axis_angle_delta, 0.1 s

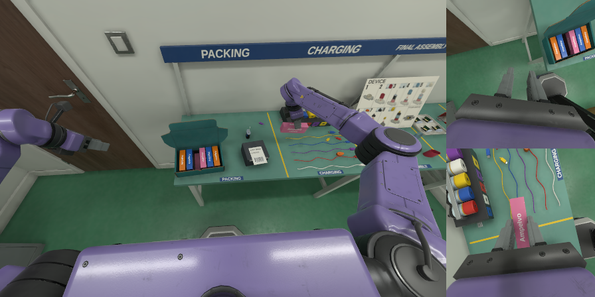R 602 -402 192, -4 -45 -89, -100 9 0, 29. L 449 415 303, 38 -17 -91, -42 -91 0, 30. Base. Camera 121 -6 742, 54 -3 -84, -6 -100 0

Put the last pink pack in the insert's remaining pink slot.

right position: 0.0 0.2 0.1; rotation: -0.99 0.05 -0.10 0.1; gripper: 2.5
left position: -0.2 0.1 0.0; rotation: -0.63 -0.77 0.09 0.1
base: 0.0 0.0 -2.7
